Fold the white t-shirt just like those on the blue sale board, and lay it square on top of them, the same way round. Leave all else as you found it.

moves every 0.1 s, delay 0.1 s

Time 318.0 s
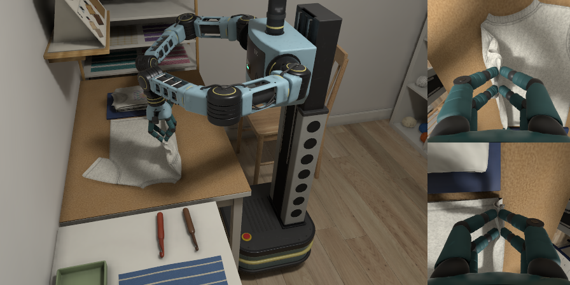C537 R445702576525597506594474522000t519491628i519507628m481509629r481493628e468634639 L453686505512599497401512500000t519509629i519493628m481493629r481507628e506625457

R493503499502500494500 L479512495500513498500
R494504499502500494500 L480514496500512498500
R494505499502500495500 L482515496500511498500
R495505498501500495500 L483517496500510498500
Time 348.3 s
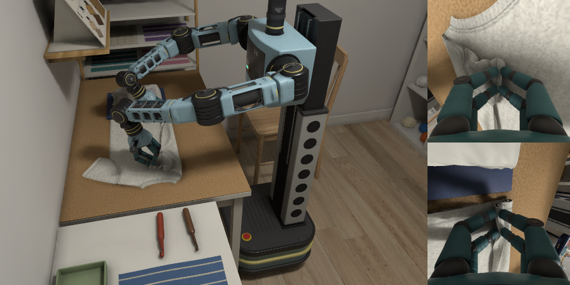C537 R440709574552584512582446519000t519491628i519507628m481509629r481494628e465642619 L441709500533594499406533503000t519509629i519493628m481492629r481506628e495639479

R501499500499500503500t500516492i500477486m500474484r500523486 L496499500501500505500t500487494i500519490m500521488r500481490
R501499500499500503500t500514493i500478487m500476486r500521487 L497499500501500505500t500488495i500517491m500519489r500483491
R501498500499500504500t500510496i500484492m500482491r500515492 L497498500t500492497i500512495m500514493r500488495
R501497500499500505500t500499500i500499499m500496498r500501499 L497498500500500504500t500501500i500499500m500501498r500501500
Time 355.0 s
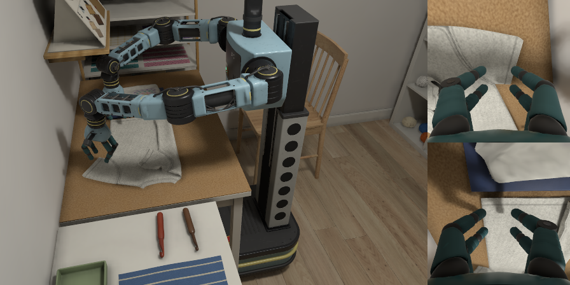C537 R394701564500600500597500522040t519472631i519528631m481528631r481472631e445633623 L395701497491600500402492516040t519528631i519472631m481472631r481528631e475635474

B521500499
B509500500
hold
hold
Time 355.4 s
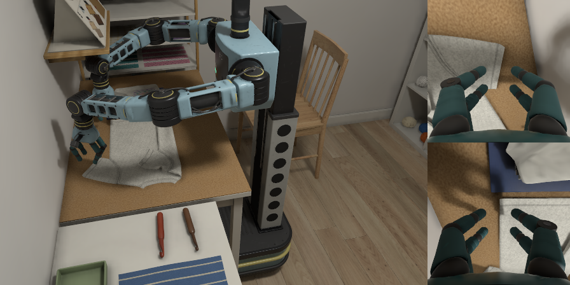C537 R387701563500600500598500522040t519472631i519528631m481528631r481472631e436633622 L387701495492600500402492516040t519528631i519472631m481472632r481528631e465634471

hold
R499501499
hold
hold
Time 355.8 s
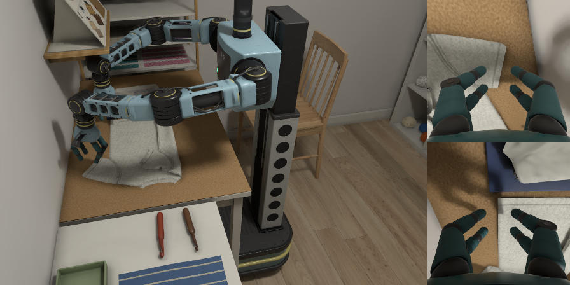C537 R387701563500600500598500522040t519472631i519528631m481528631r481472631e436633621 L388701495491600500402491516040t519528631i519472631m481472632r481528631e465635471

hold
hold
hold
hold
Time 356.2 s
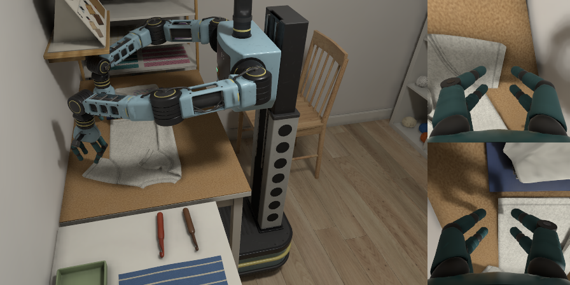C537 R387701563500600500598500522040t519472631i519528631m481528631r481472631e436633621 L388701495491600500402491516040t519528631i519472631m481472631r481528631e465635471

R502500500m500499500 L502500499
R503501500t500501500i500499500r500502500 L503501499500501500500t500499500i500501500m500501500r500499500
R505504501t500504499i500493499m500493499r500507499 L503503498500502499500
R506506501t500501500i500499500m500499500r500501500 L504506497500504498500i500502500m500502500
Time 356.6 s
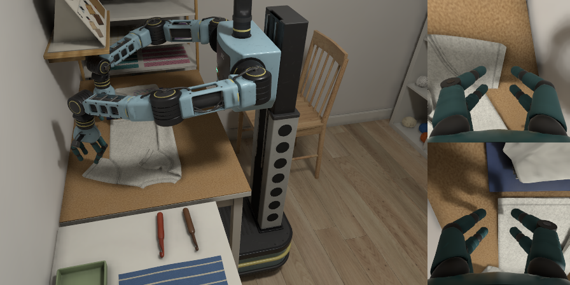C537 R388701563500600500598500522039t519472631i519528631m481528631r481473631e436633621 L388701495491600500402491516039t519527631i519472631m481473632r481528631e465635471

R507508501t500504499i500493498m500493498r500506498 L504508495500505497500t500499500r500499500
R508509500t500500501i500499500m500499500r500501500 L505509495499505497500m500502500r500499500
R509509500t500503499i500495499m500495499r500506499 L506509495499505497500t500495499i500507499m500507499r500493499
R509509501t500499501i500501501m500501501r500499501 L506509495499505497500t500499500i500501500m500501500r500499500
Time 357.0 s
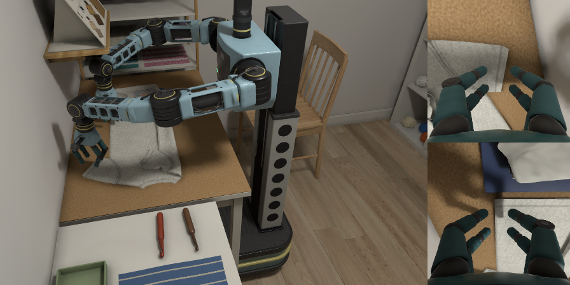C537 R389704563500600500598500522031t519475631i519523630m481523630r481478630e437634622 L389704494494600501402494521036t519526631i519474631m481475631r481526631e465636472

R509510501t500504499i500496499m500496499r500504499 L506509494500506497500t500496499i500506499m500506499r500495499
R509510502t500502501i500501501m500501501r500498501 L506510494500506498500t500499500i500501500m500501500r500499500
R508509501t500503499i500496499m500495499r500505499 L505509494500505498500i500500501m500499500
R508508501500499500500t500499501i500501501m500501501r500499501 L505508495500505498500i500499500r500501500
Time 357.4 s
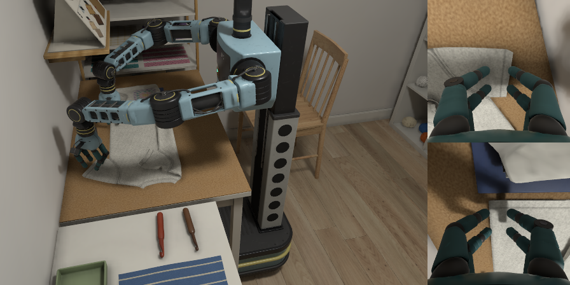C537 R392707564500600500598500522027t519478631i519521630m481521630r481479631e437635624 L391707492498600501404498527029t519523631i519478631m481479631r481523631e465637473

R506507500t499500500 L504506497499504498500i500499500
R505505501t500500501r500497501 L503505498
L503503498
Rr500499500 L502501499500501500500
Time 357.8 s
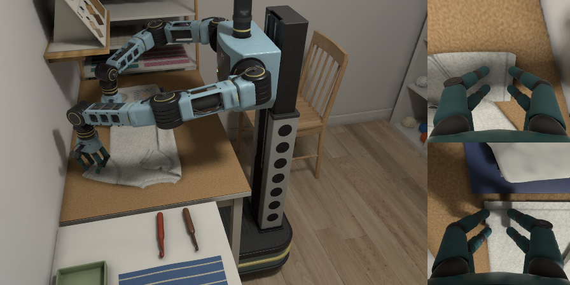C537 R393709564500600500597500523027t518478631i519522631m481522631r481479631e437636625 L391709491500600500405500531030t519523631i519477631m481477631r481523631e465639473

hold
hold
L502499500
hold
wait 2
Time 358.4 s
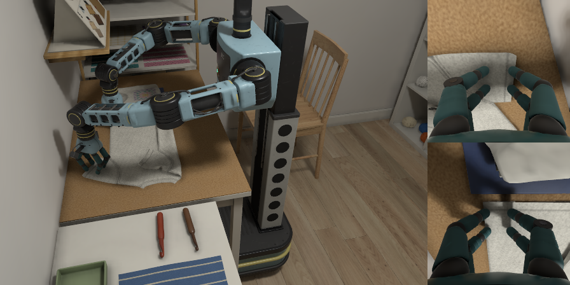C537 R394709564500600500597500523027t519478632i519522631m481522631r481478631e437636625 L391709491500600500405500532030t519523631i519477631m481477631r481523631e465639473

R501501500 L502500500
R501502500 L502501500
R501503500 L502502500
R501503500 L502503500
R501503500 L502503500
R501503500
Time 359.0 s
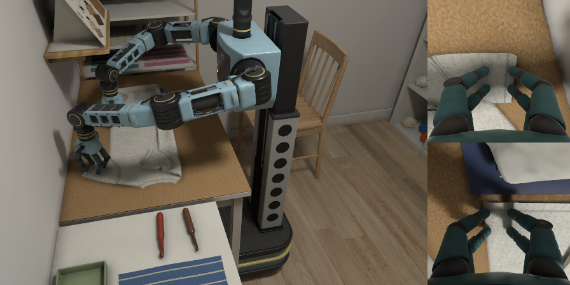C537 R394710564500600500597500523027t519478632i519522631m481522631r481478631e437637625 L391710491500600500405500532030t519523631i519477631m481477631r481523631e465639474

R501503500 L502502500
Rt500500499 L502503500
R501502500
Ri500501500 Lt500501500
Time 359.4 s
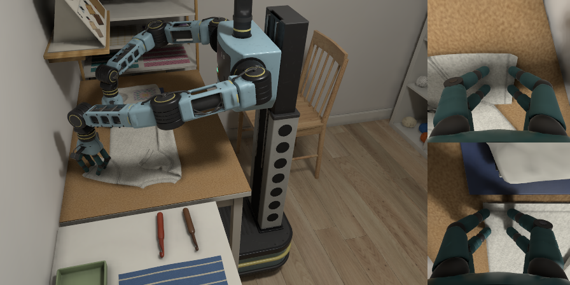C537 R394711564500600500597500523027t519478631i519522631m481522631r481478631e437637625 L391711491499600500405499532030t519523631i519477631m481477631r481524631e465640474

L501502500
Rm500501500 Lr500499500
Lt500500501r500499501
hold
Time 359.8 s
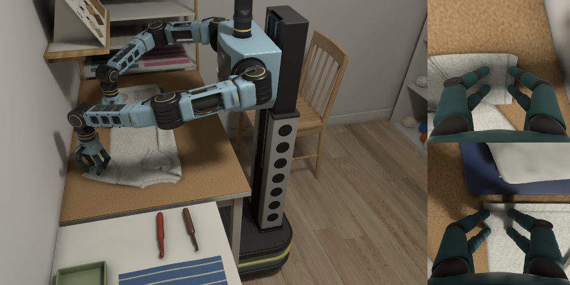C537 R394711564500600500597500523027t519478631i519521631m481521631r481478631e437637624 L391711491500600500405500532030t519523631i519477631m481477631r481524631e465640474

Rm500502501
Ri500502501
Lt500501500
hold
Ri500501500m500501500 Lt500499500r500499500
Rt500505499i500492498m500492498r500509498 Lt500495499i500506499m500506499r500493498
Rt500511497i500483494m500483494r500518494 Lt500491497i500513496m500513496r500486495
Rt500514495i500478491m500478491r500523491 Lt500488496i500518494m500518494r500482494
Rt500513495i500480491m500480491r500520491 L502501500t500489496i500517494m500517494r500483494
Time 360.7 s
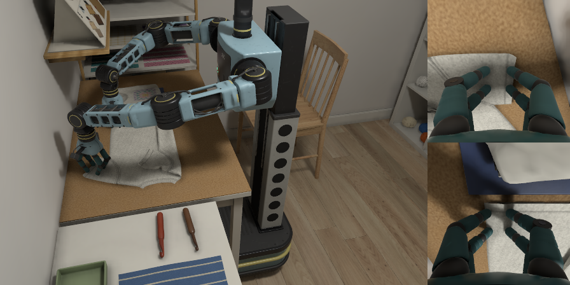C537 R394711564500600500597500523011t519485629i519512628m481513628r481488628e437637624 L391711491499600500405499532017t519517629i519483629m481483629r481515629e465640474

R501501500t500507498i500490497m500490497r500510496 L502500500t500492498
Rt500502501i500498501m500495500r500505499 Lt500497500i500503500m500503500r500497500
R501501500t500500501i500501502m500498501r500502500 L502500500t500500502i500498502m500500501r500500501
Rt500499501i500503502m500500501r500500501 L502501500t500501502i500497503m500499502r500502502
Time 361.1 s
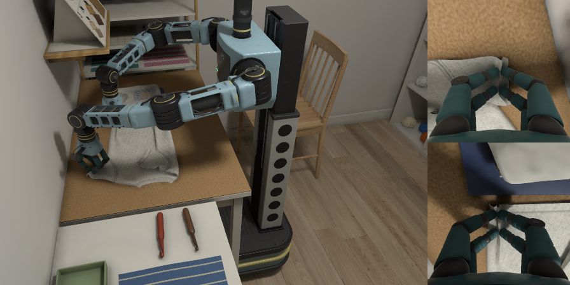C537 R394711564500600500597500523000t519490628i519505626m481508627r481492627e437637625 L391711491500600500405500532001t519510628i519493626m481491627r481508627e465640474

R501502500t500499501i500503502m500501501r500499501 L502502500t500502502i500496503m500498502r500502502
Rt500498502i500504503m500502502r500498502 Lm500498502r500503502
Ri500504503m500503502r500497502 Lm500497501
R501503499t500498501i500504502 Li500497501m500497501
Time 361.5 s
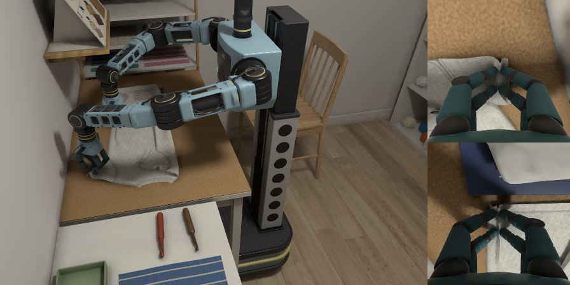C537 R394711564499600500597501523003t519489630i519508629m481508629r481491629e437637624 L392711491499600500405499532004t519510629i519490629m481490629r481510629e465640474

Rt500498501i500504502m500504502r500496502 Lt500503501r500503501
Rt500497501i500506502m500506502r500495502 Lt500505502i500495502m500495502r500505502
R501503500t500496501i500507502m500507502r500493502 Lt500506502i500494502m500494502r500507502
R500502500t500496501i500508502m500507502r500493502 Lt500507502i500493502m500494502r500507502
R500503500500500499500t500496501i500508502m500508502r500492502 Lt500507502i500493502m500493502r500507502
R500503500t500498501i500504502m500504502r500496502 Lt500505502i500495502m500496502r500505502
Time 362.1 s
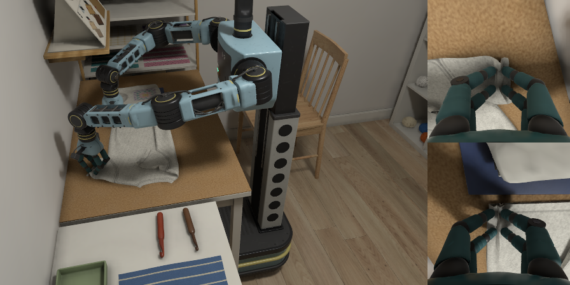C537 R394711564499600500597501523009t519486630i519511630m481511630r481489630e437637624 L392711491499600500405499532009t519513630i519487630m481487630r481513630e465640474

Rt500503499i500496499m500497499r500503499 L501502500m500496502
R501503500t500507498i500490497m500490497r500510497 Li500496502
R501502500t500510496i500485494m500485494r500515494
R501502500t500510496i500485493m500485493r500515493 L501503500t500502501i500498501m500498501r500502501
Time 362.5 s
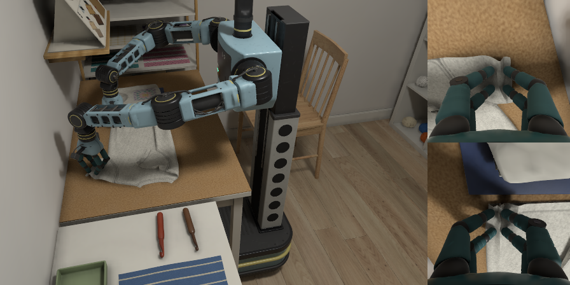C537 R394711564500600500597500523006t519487630i519510629m481511629r481490629e437637624 L392711491499600500405499532014t519515631i519485631m481485631r481515631e465640474

Rt500511495i500484492m500483492r500517491 Lt500495498i500508497m500508497r500492497
R501502500t500509496i500486493m500485493r500516492 L501502500t500489495i500516493m500516493r500483493
Rr500515493 Lt500486494i500521490m500521490r500479490
Rt500511495i500484492m500483491r500518491 Lt500487494i500519490m500519490r500481490
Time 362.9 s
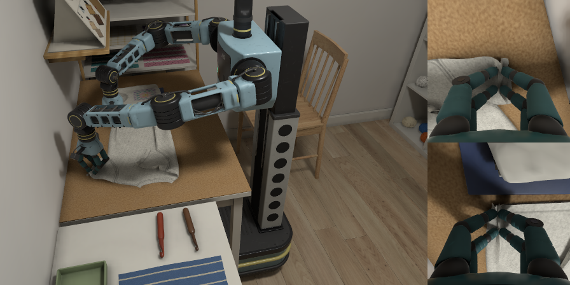C537 R394711564500600500597500523000t519490629i519506628m481508629r481492629e437637624 L391711491500600500405500532001t519509629i519492628m481492628r481508628e465640474

Rt500517491i500476485m500474484r500526484 L502501500t500485493i500522487m500523487r500477487
Rt500518491i500475484m500473483r500527483
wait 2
R500503500i500475484 L501502500t500486493i500522488m500522487r500478487
Li500521488
R501502500t500517491m500474484 Lm500521488r500478488
Rt500519489i500473482m500472481r500529481 Lt500484492i500525485m500525485r500475485
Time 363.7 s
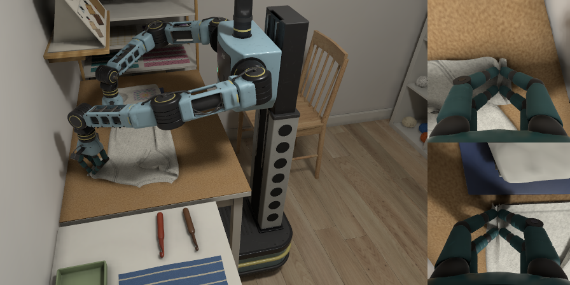C537 R394711564500600500597500523000t519490629i519506628m481508629r481492629e437637624 L391711491499600500405499532000t519509629i519493628m481492628r481508629e465640475

Rt500520489i500472481m500470480r500531480 Lt500481490i500528482m500529481r500471481
Ri500471480m500470479r500531479 Lt500480489i500529481m500529480r500470480
R500503500 Li500529480
Lm500530480
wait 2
R501502500 L501501500
L501499500500500499500
R501501500 L502496500
R501499500 L502493500500499499500
R502497500 L503488500
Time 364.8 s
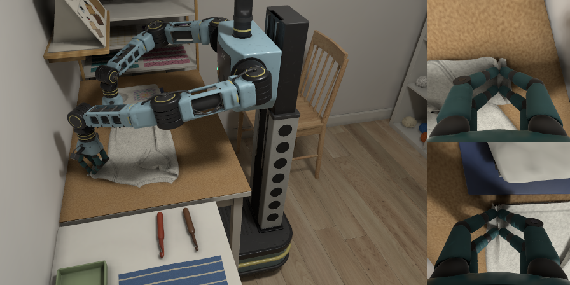C537 R394711564500600500597500523000t519490629i519506628m481508629r481492629e437637624 L391711491500600500405500532000t519509629i519493628m481493628r481508629e465640475

R502495500 L504485500500498500500
R503493501 L506481500500498500500
R505491501 L509480500500497500500
R506490501 L511478501500496500500
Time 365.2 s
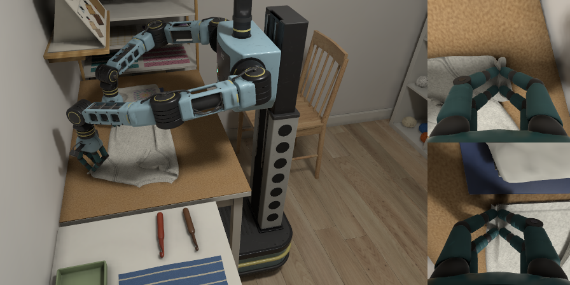C537 R394710564500600500597500523000t519490629i519506628m481508629r481492629e437637625 L392707491500600500405500530000t519509629i519493628m481493628r481508629e465638472

R506491501 L513478502500495500500
R507491502 L515479503500494500500
R507491502 L517480503500493500500
R508491502 L520481503500492500500
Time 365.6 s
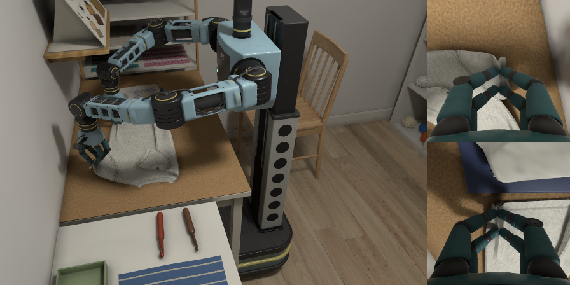C537 R395707564500600500597500523000t519490629i519506628m481508629r481492629e438636626 L395701492500600500403500525000t519509629i519493628m481493628r481508629e467634466

R509492501 L521482503501491500500
R509493502500501501500 L523483504500490500500
R510494502499500502500 L524485504500490501500
R511494502499500505500 L525486505499489502500
